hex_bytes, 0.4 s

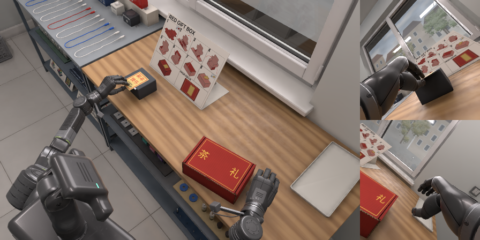R 251 913 463, 29 78 55, 37 -62 69, 52, tips 15 14 124, 21 80 126, 4 81 125, -13 81 121, -28 83 109. L -267 1037 1046, 69 45 57, -35 89 -29, 2, tips 15 -38 125, 21 -55 126, 4 -55 125, -13 -52 122, -28 -53 109. Base. Camera 1115, -1 78 63, 100 1 0

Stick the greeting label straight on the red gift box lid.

80080580A8008008007548008008008008008008008008008008008008008008007FB6E172E800800800FFF80A77F7C87F58677E480083A7F28058127F6806819800800800800
